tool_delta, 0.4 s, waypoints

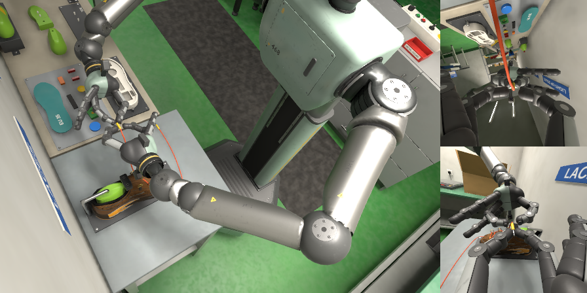R -140 742 465, 44 11 -89, -84 -29 -46, 0, tips 0 -9 145, 23 93 137, 0 8 147, -23 93 137. L -125 737 443, -59 22 77, -79 -31 -52, 14, tips 0 17 128, 23 -103 129, 0 -15 130, -23 -102 130. Base. Camera 1779, 18 86 48, 98 -20 0

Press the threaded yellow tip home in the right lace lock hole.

R500500500500500500499t500502499i500500500m500495498r500500500 L500501503500500500499t500500500i500500500m500501500r500500500 B500500500
